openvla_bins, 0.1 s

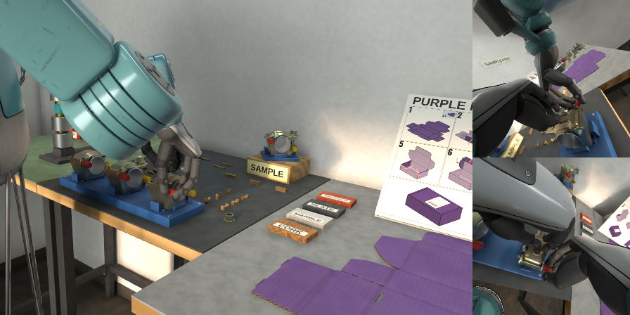R -129 61 767, -30 95 11, 77 17 62, 9, tips 14 38 123, 22 67 126, 3 58 125. L -138 18 813, 38 92 12, -89 32 33, 3, tips 16 -38 124, 24 -57 126, 6 -56 125. Base. Camera 335, 6 -97 -25

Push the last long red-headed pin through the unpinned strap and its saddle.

128 128 128 128 128 128 51 128 128 128 128 127 127 128 129 128 128 128 128 128 128 128 42 128 128 128 128 128 128 128 128 128 128 128 128
